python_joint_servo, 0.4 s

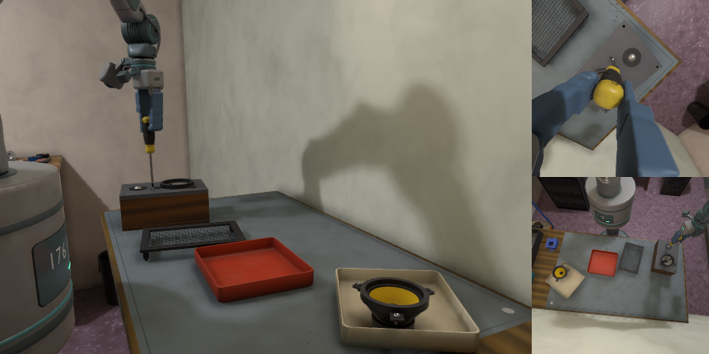R joints -66 33 98 0 49 31, 263 513 1058, 0 0 -100, -57 82 0, 30. Torso joints 280. Base. Camera 365 -644 1140, 18 96 -19, 98 -19 -2
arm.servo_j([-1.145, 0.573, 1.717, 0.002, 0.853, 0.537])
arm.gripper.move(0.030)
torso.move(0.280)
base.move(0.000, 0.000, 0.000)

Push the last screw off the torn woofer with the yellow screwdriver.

arm.servo_j([-1.134, 0.571, 1.724, 0.001, 0.848, 0.527])
arm.gripper.move(0.000)
